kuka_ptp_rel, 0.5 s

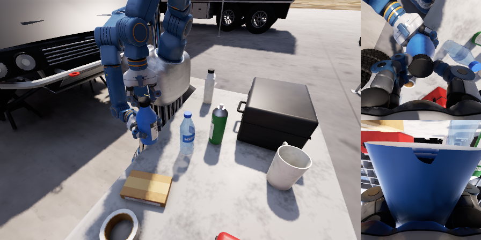R joints -31 102 -16 76 -48 -80 -81, 432 284 868, 17 98 0, -98 17 0, 55, tips 0 -41 115, 15 35 117, -15 37 117. L joints 6 28 -6 114 -29 37 -35, 429 268 1007, 0 0 -100, -68 73 0, 32, tips 0 31 115, 16 -23 116, -16 -25 117. Torso joints 266. Camera 798 644 1302, -68 -41 -61, -51 86 0

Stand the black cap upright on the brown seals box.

R: GRIP(40.2)
L: PTP_REL {A1 -11.19, A2 1.24, A3 -14.04, A4 0.06, A5 11.65, A6 -2.33, A7 49.47}
L: GRIP(17.5)
